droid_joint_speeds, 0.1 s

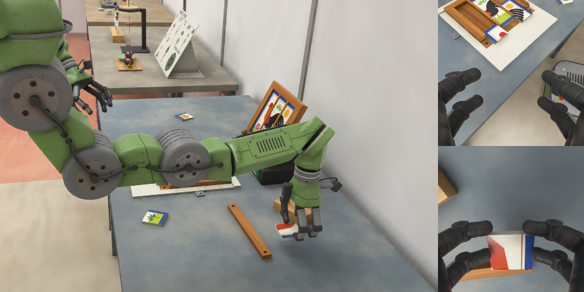R joints 21 28 47 22 41 -120 141, 606 -398 848, 1 0 -100, -52 -86 0, 29, tips 18 -26 130, 18 19 129, -18 31 132, -18 -31 132. L joints 40 1 84 14 109 -153 53, 494 335 945, 18 -69 -71, -97 -26 0, 70, tips 18 43 145, 18 -43 145, -18 -43 145, -18 42 146. Torso joints 670. Base. Camera -195 -890 1510, 64 63 -44, 72 -69 7

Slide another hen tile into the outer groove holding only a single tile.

[-0.45, -0.54, 0.67, 0.14, 0.24, -0.44, -0.32, 0.70, 0.000, 0.000, 0.000, 0.000, 0.000, 0.000, 0.000, -0.010, -0.004, 0.000, 0.010, -0.004, -0.01, 0.00, 0.00, 0.00, -0.01, 0.01, 0.00, 0.45, 0.000, 0.000, 0.000, 0.000, 0.000, 0.000, 0.000, 0.000, 0.000, 0.000, 0.000, 0.000, 0.000, 0.000, 0.000, 0.00]
